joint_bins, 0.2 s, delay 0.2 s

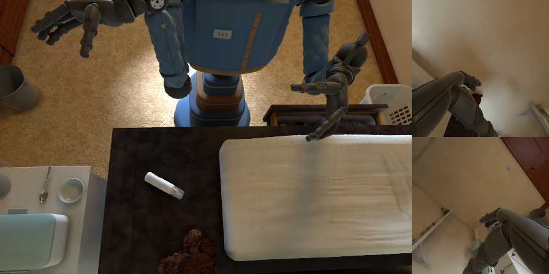R joints 62 -8 4 138 108 96 -110, 404 -438 480, 86 -48 -14, -50 -87 -6, 96, tips 17 -13 122, 29 106 123, 6 107 125, -18 107 121. L joints 45 11 -7 126 38 -75 97, 538 95 417, 30 -95 1, -95 -30 10, 96, tips 17 13 122, 29 -106 124, 6 -107 125, -18 -107 121. Torso joints 389. Camera 786 -175 913, -35 7 -93, 4 100 6

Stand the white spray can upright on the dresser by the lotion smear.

121 133 123 129 132 134 129 255 128 131 129 128 125 129 128 125 128 128 125 128 127 128 128 128 128 129 128 255 128 128 128 128 128 128 128 128 128 128 128 128 129
